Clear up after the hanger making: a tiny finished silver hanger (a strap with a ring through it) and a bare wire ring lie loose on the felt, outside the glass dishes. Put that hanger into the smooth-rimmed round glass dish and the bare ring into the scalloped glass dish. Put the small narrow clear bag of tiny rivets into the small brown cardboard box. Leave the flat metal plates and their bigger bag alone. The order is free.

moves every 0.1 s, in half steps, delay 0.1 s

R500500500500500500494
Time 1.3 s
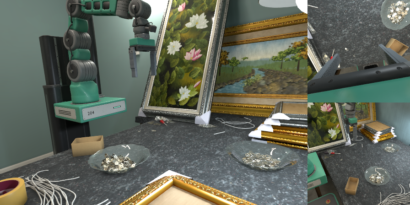C509 R488507464500600500434500425110e411418511

R497512508500504500500
R493530519500510500481
R487552531500518500500
R482570544500524500471
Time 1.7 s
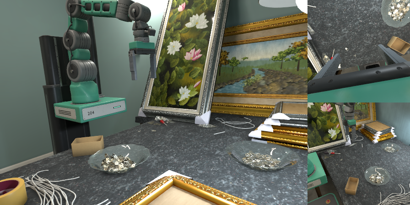C509 R487511467500600500430500428103e410418512

R478584554500528500500
R480586556500530500476
R477590558501530498500
R477590558501530498482
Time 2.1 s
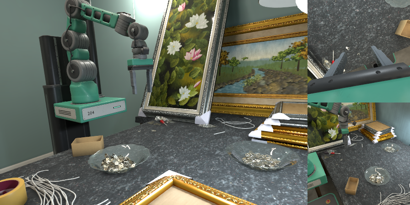C509 R483529478499600500417499444067e409418514

R478590556501530498500
R481590553500530500487
R482594551500528500500
R483594547501524498492
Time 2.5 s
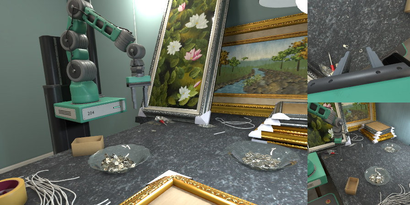C509 R478551491499600499406499466044e413420513

R483596541501522498500
R486596533501520498500
R489584524501514498497
R495566515501508498500
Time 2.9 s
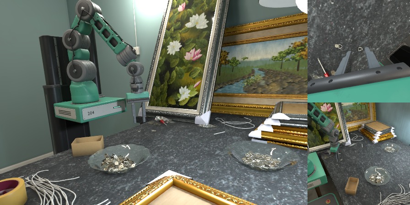C509 R475570498500600500402500479034e426424511

R497538508500504500500
R499516502
R500502500501500498500
hold
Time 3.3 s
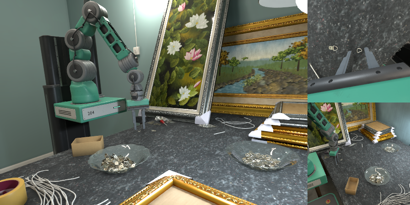C509 R474576499500600500402500481034e430426510

hold
R501500498500494500500
R501504496500484500500
R499506496500478500500
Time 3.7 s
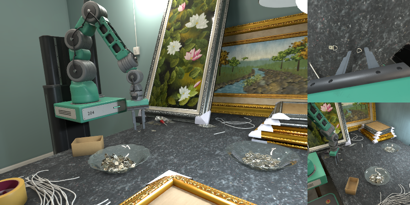C509 R475576499500600500403500476034e430427510

R499506496500476500500
R499506497500476500500
R499506497500474500500
R499506497500480500500
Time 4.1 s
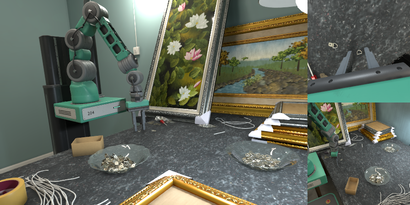C509 R474577498500600500409500459034e431427509

R499508497
R500512500
R500512500
R500500500
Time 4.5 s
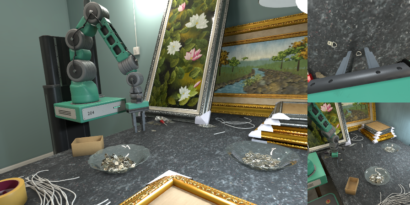C509 R474578498500600500410500456034e432428509

hold
hold
hold
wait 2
R500502500
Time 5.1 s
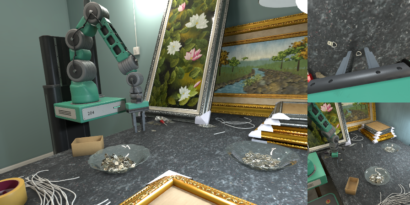C509 R474578498500600500410500456034e432428509

R500504500500500500476
hold
hold
hold
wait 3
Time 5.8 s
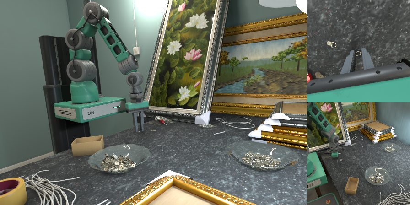C509 R474578498500600500410500456015e432428509

hold
R500502500500500500495
R500488500
R500472500
R500446500
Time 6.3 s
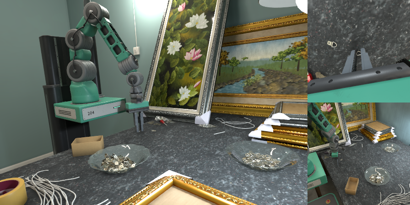C509 R474577498500600500410500456014e430427509

R500432500
R500452500
R500482500
hold
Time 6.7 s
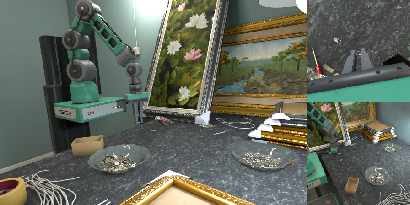C509 R474566498500600500410500456014e421423511

hold
hold
R500500500
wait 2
R497492478
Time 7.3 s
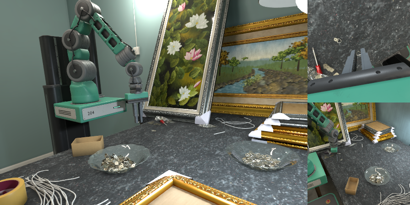C509 R474566498500600500410500456014e421423511

R494484451
R492478421
R491478401
R487480389
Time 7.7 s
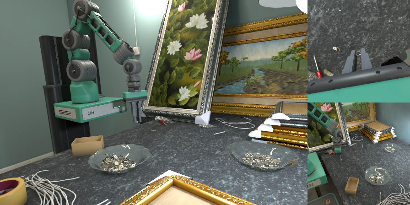C509 R473562483500600501410501456014e419422508

R488484387
R488490385
R488494385
R487496383
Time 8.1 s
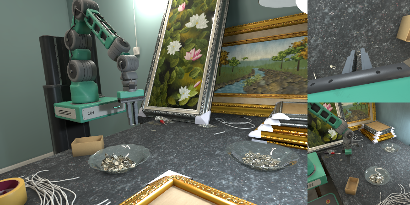C509 R470560459500600501410501456014e422424500

R488498385
R488500385
R488504385
R488506385
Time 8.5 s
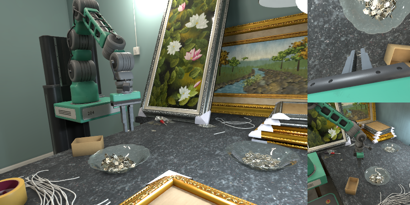C509 R468560438500600501410500456014e424427491

R488508385
R488514387
R490522392
R491526412
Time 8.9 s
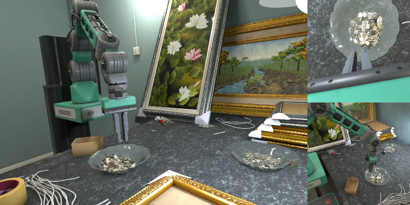C509 R465563411500600501410500456014e428437474

R494524434
R498516465
hold
hold
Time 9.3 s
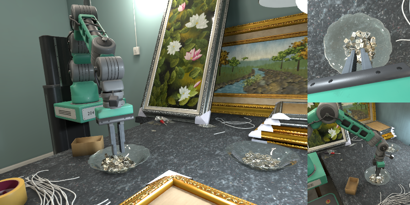C509 R464566402500600500410500456014e429442468

hold
R500512500
R500524500
R502528501
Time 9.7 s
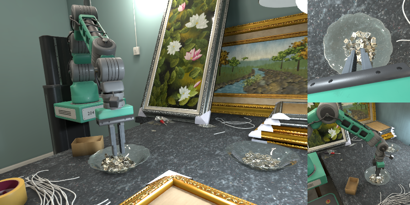C509 R464568402500600500410500456014e429443467

R502524501500500500514
R499516502
R500508500
hold
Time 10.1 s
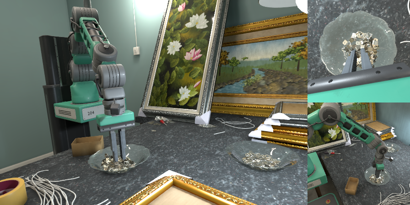C509 R464572402500600500410500456015e430445466

hold
hold
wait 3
R504488518500494500500
R511474540500488500500
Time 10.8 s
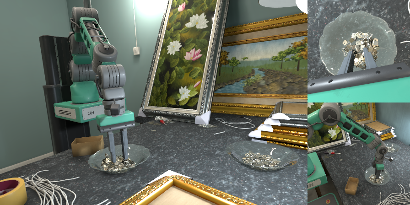C509 R464572402500600500411500455028e430444467

R519462564500480500500
R526460582500474500506
R529462596500472500500
R529468602500470500500
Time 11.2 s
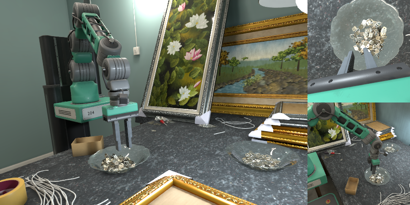C509 R469564417500600499419500442028e429435478

R530478604502468501500
R530484604502468501500
R532492605502470501500
R532496607502468501500
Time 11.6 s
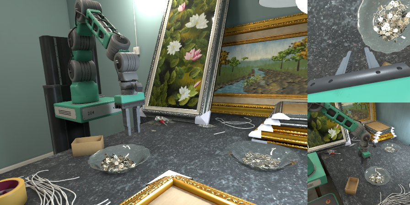C509 R474560436500600499432499427034e428430488

R532498605502468501500
R532500605503470499500
R532504605503470499500
R530508604502470501500
